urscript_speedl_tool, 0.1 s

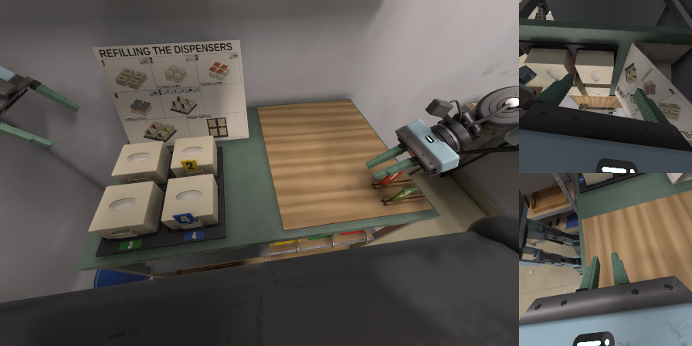R 278 334 246, -73 68 -10, -13 0 99, 22. L -490 277 343, 57 82 8, 1 -10 99, 110. Base. Head -8 55. Camera 1303, 0 82 57, 100 0 0

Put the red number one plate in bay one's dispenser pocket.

speedl(in_tool([-0.172, 0.028, -0.182, 0.05, 0.39, -0.05]), a=5) # right
rq_move(204) # right
speedl(in_tool([0.000, 0.000, 0.000, 0.00, 0.00, 0.00]), a=5) # left
rq_move(1) # left
set_base([0.000, 0.000, 0.00])
set_head([0.00, 0.00])
